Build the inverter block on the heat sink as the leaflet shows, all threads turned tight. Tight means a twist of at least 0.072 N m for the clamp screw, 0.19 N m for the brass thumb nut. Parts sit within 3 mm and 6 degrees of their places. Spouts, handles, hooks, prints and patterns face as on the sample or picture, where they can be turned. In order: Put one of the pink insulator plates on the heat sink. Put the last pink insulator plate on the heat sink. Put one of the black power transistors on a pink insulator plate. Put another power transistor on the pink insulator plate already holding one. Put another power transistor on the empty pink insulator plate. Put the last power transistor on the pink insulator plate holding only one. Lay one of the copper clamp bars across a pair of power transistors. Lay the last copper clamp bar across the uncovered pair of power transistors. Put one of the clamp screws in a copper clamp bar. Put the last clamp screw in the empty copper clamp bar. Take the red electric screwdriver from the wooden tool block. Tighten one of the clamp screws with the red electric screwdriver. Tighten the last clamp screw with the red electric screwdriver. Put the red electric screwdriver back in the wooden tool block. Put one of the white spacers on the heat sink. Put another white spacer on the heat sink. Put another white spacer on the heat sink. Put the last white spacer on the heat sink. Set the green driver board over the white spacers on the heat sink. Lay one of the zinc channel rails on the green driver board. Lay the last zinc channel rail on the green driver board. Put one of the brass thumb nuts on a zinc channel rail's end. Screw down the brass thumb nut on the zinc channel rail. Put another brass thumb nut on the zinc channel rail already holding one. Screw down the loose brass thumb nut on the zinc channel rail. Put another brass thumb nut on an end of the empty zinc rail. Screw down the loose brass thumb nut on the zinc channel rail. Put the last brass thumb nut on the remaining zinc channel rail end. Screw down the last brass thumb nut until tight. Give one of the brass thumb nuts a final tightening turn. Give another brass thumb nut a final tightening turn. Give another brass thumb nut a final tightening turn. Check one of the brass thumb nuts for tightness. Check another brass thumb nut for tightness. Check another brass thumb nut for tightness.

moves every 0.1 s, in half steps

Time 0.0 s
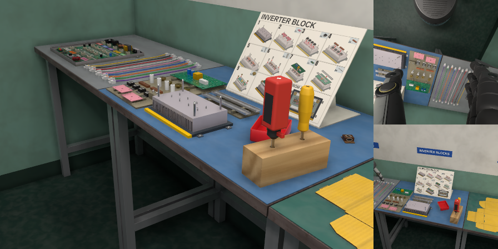C524 R424525585501600500430500571152t500408676i530590678m500590678r470590678e360404504

hold
B505500497
B518500490
B534499481
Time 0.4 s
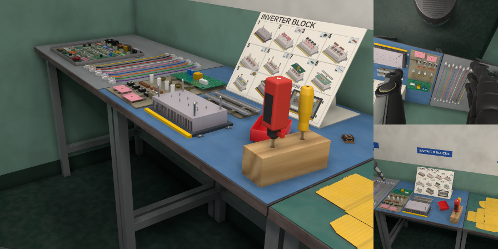C524 R429524587501600501431500573152t500408676i530590678m500590678r470590678e362403506

B546499474
R506502499 B549499473
B542499477
R498498498 B529499483
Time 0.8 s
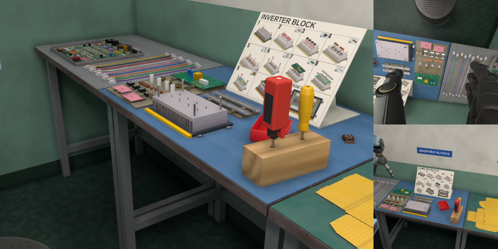C524 R453525591500600500437500578152t500408676i530590678m500590678r470590678e379404515

hold
hold
hold
R500500500
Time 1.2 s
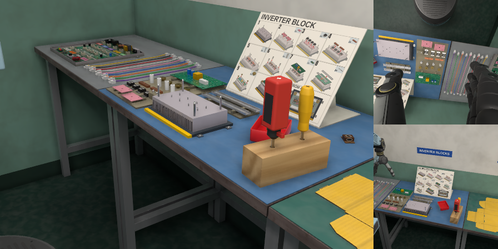C524 R453524591501600500437500578152t500408676i530590678m500590678r470590678e382403516

hold
hold
hold
R500506500
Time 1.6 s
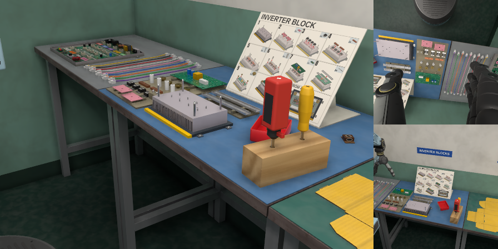C524 R454525591501600500437500578152t500408676i530590678m500590678r470590678e382404517

R500518500e500518500
R500534500e500536500
R500546500e500546500
R500554500e504546502
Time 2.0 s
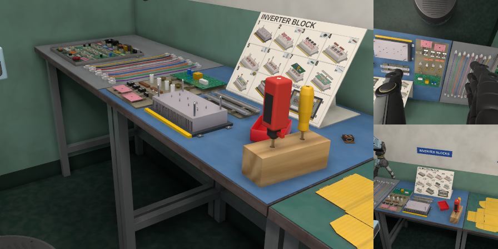C524 R454533591501600500437500578152t500408676i530590678m500590678r470590678e382410517

R500550500e502544502
R500542500e500542500
R500538500e498540500
R500538498e500540500
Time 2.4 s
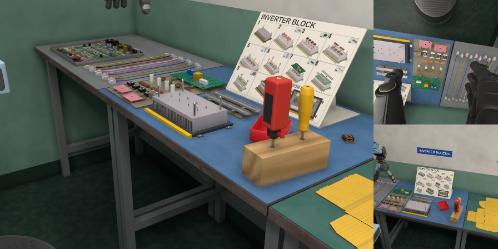C524 R454543591501600500437500578152t500408676i530590678m500590678r470590678e382419517

R500532500e498538498
R500516500e496528497
hold
hold
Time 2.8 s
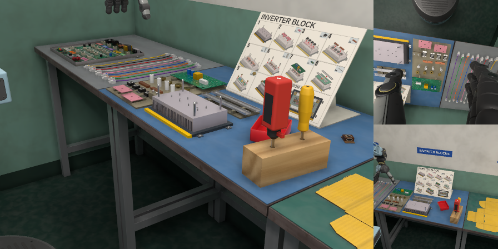C524 R454546591501600500437500578152t500408676i530590678m500590678r470590678e382425516

hold
hold
hold
Ri500504498r500504498
Ri500515493r500515493
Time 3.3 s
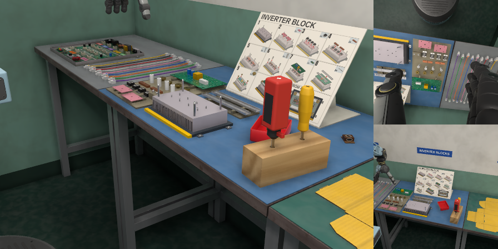C524 R454546591501600500437500578152t500408676i530592677m500590678r470592677e382425516

Ri500524487r500524487
Ri500527483r500527483
Ri500520485r500520485
hold
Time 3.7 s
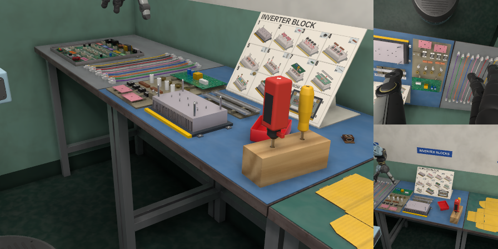C524 R454546591501600500437500578152t500407676i530621660m500590678r470621660e382425516

hold
hold
R501496492500488500500t500501500m500499500
R500492486500474500500t500504500i500501500m500496500r500501500
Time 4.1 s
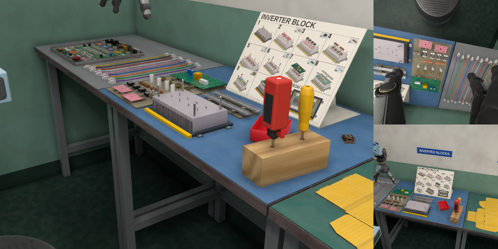C524 R454545590501600500433500574152t500408676i530624657m500589678r470624657e382424516

R500492480500464500500t500508500m500493500
R499494478500458500500t500510500m500491500
R501498476500452500500t500510500m500490500
R501500472500448500500t500509499m500490499
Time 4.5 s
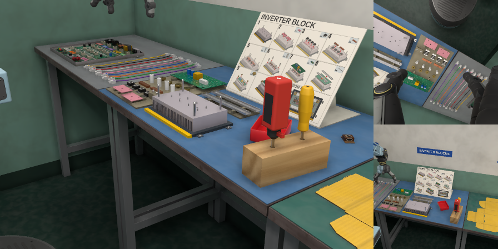C524 R454544585501600500412500548134t500420677i530625657m500577679r470625657e380423513

R501500472500446500500t500507499m500490499
R499500472500446500500t500506500m500490500
R499510472500446500500t500506500m500490500
R499520472498446500500t500507500m500489500
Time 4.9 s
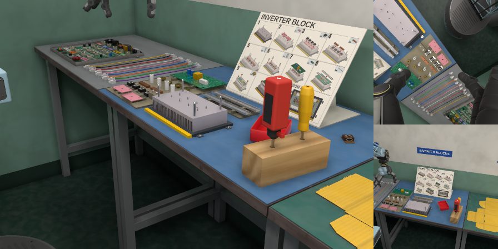C524 R454546579501600501400501509113t500427676i530625657m500564678r470625657e378422510

R501530474498450500500t500508500m500488500
R501542476500456500500t500508499m500488500
R500560480500464502500t500508500m500489500
R500576486500474500500t500509500m500489496
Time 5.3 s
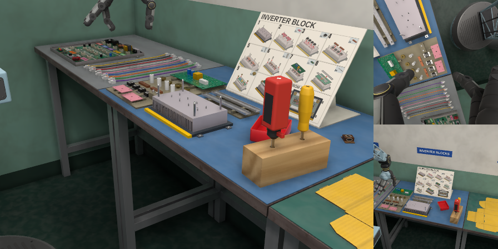C524 R454554575500600500402500480093t500435676i530625657m500552678r470625657e381423509

R501582490500480500500t500509500m500489491
R499582490500482500500t500510500m500489487
R499582490500484500500t500510500m500490487
R499582490500484500500t500509499m500496493
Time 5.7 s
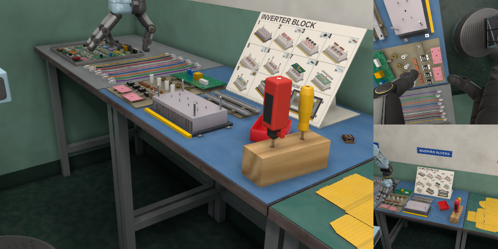C524 R454575572500600500406500465064t500447676i530625657m500535663r470625657e391427512

R499580490500482500500t500510494m500496496
R501580490500482498500t500510489m500497498
R501580492500484498500t500511485m500497498
R499576492500486500500t500510487m500498499
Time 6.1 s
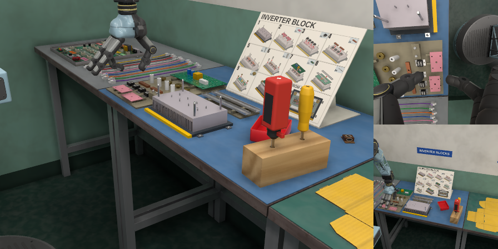C524 R454592570500600499412500453047t500461664i530625657m500532660r470625657e403433516

R499566492502486500500t500508496m500496499
R499558492502488500500t500504503i500497503m500487495r500497503e547526504
R497548494500492500500t500496502i500499500m500500501r500499500e541524503
R500536498500494500500t500499497i500500499m500504501r500500499
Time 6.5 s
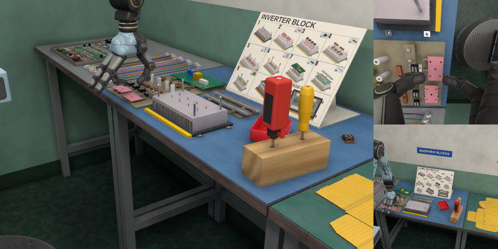C524 R454604569499600500416499446038t500465661i530623659m500526659r470623659e413438518

R500520498t500501496i500502498r500502498
Rt500500499i500501499m500499499r500501499
Rt500505499i500497503m500488496r500497503
Rt500500499i500501500m500501500r500501500
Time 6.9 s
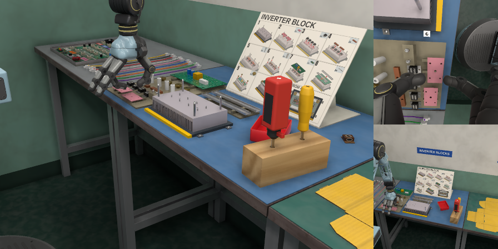C524 R454606569500600500416500445037t500466659i530624658m500526658r470624658e415440519

R500502502t500501499i500501499m500505502r500501499
R500516502
R498530502498500498500m500503501
R498532502
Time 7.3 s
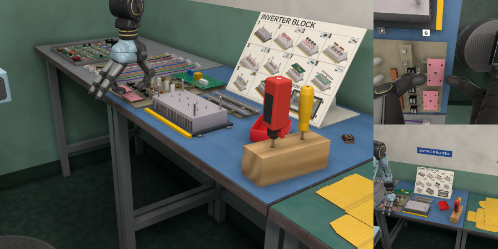C524 R454610569500600499416500445040t500467658i530624657m500531660r470624657e417442521

R500524500
R500518498
R500514500
hold
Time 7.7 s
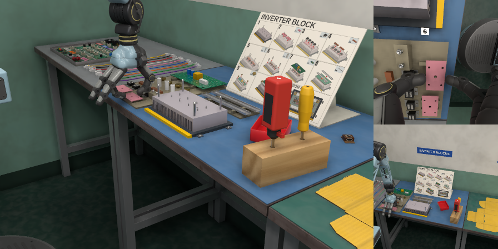C524 R454613569501600499416500445040t500467657i530624657m500531660r470624657e419444524

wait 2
Rt500502500m500498500
Rt500506500m500495500
hold
Rm500495500
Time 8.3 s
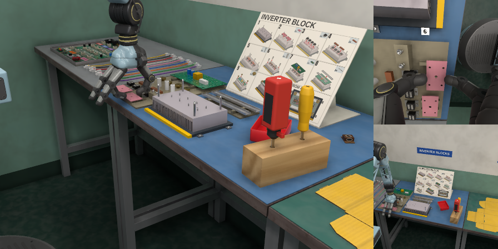C524 R454613569501600499416500445035t500470658i530624657m500529660r470624657e419444524

Rt500501499i500499501m500496498r500499501
Ri500496504m500494497r500496504
R500500500t500502498i500495505r500495505
R502490500t500502499i500493506m500495498r500493506
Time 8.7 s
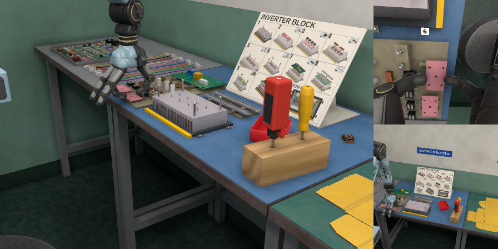C524 R454613569501600499416500445035t500469658i530622659m500528660r470622659e419444524

R504478498i500493505r500493505
R513462490
R524452483i500495503r500495504e488480453
R533444476i500496503r500496503e493482438
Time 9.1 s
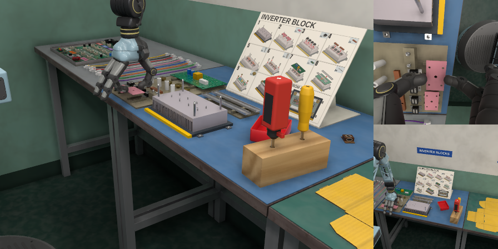C524 R456606568501600499416500445035t500469658i530614665m500528660r470615665e416441518

R539440473e487480441
R543440469e484482450
R562448458e492490453
R582460442502500502500e509500455
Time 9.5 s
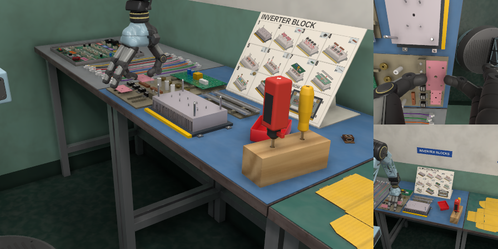C524 R466594560501600499416500445035t500469658i530611667m500528660r470611668e414437506

R595480434e525512457
R595500434e541524457
R587526439e557538455
R574542447e563546454
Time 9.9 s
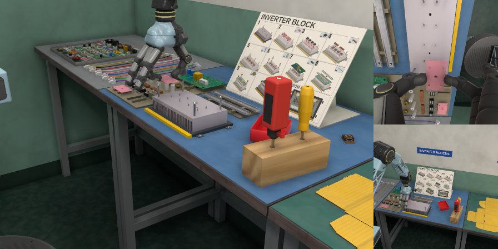C524 R486593547500600500416500445035t500469658i530611667m500528660r470611668e422442496

R552548464e556544461
R530542480e543536471
R509524493e522518485
Re506504497
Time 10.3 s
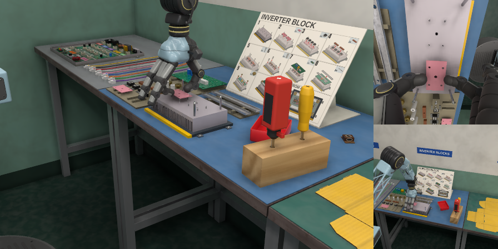C524 R494602541499600500416500445035t500469658i530611667m500528660r470611668e432450490

hold
hold
R502502502
R504504503502498498500e507508487
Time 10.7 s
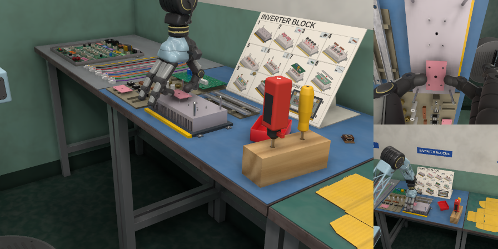C524 R494601541500600500416500445035t500469658i530611667m500528660r470611668e432450490

R502508502e510512481
R500510498e510512483
R500512500e510512487
R500512500e511512489
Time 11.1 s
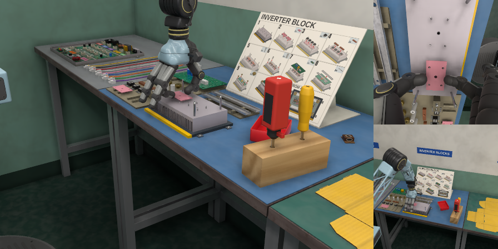C524 R495604542501600501417501445035t500469658i530611667m500528660r470611668e434452486

hold
hold
R500500500
hold
Rm500497499
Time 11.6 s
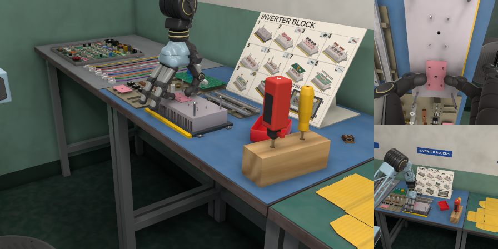C524 R495605542501600501417501445035t500469658i530611667m500528660r470611668e435453485

Rt500501500m500499500
Rt500499500m500501500
hold
Rt500498500m500501500
Rt500498500i500504497m500502500r500504497
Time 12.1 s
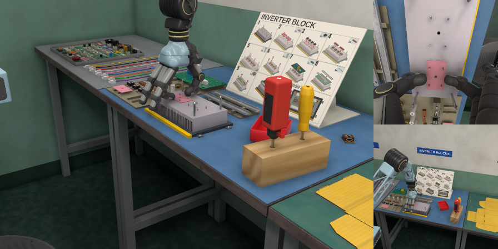C524 R495604542501600501417501445037t500468658i530611667m500529660r470611668e435453485

Ri500509494m500502500r500509494
Ri500510492r500510492
R498496500i500508493r500508493
R498474502i500505495r500505495e493496475
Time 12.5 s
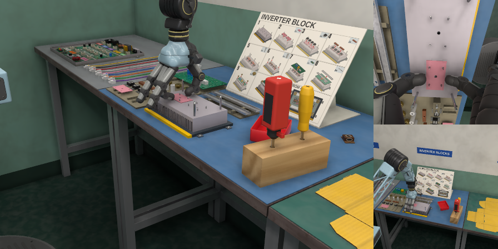C524 R494604542501600501417501445040t500467658i530621660m500530660r470621660e434453485

R493450507i500504497r500504497e487492455
R473442527e478484468
R450452552
R432472571
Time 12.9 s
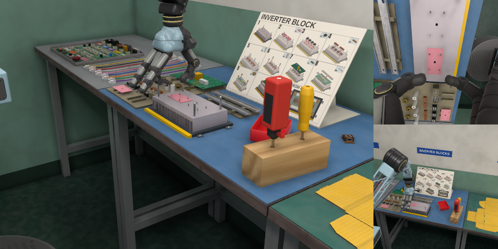C524 R489594548501600501417502445040t500467658i530625657m500530660r470625657e430449481

R425490577
R421500580500500502500
R421500580
R421500580
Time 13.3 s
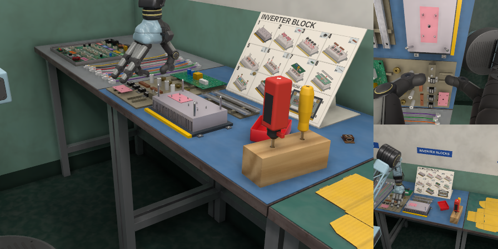C524 R472592564501600501417501445040t500467658i530625657m500530660r470625657e426445492

R421500580
R421500580500500502500
R421500578
R423502578
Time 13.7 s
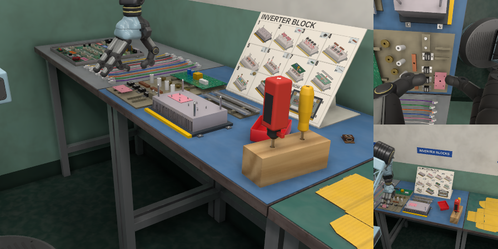C524 R455593581501600500416501445040t500467658i530625657m500530660r470625657e423443504

R424508575500500500500
R437532562
R455554546
R477560523500500502500e520526550
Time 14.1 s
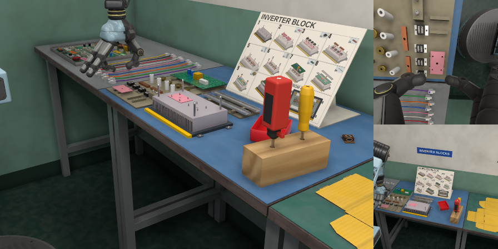C524 R441599595501600500416501445040t500467658i530625657m500530660r470625657e423446517

R491548507e514520537
R498526500
hold
hold
